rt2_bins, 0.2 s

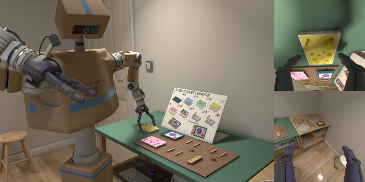R 318 -411 482, 80 28 -53, 40 -91 14, 126, tips 0 -74 146, 0 74 147. L 85 599 32, 37 -22 -90, 48 88 -1, 104, tips 0 61 146, 0 -60 146. Base. Camera 638 -857 597, -39 90 -20, 92 39 -3

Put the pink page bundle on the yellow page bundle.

0 128 128 128 128 128 128 0 128 128 128 128 128 128 133 120 142 128 127 128 44 128 128 128 128 128 128 128 128 128
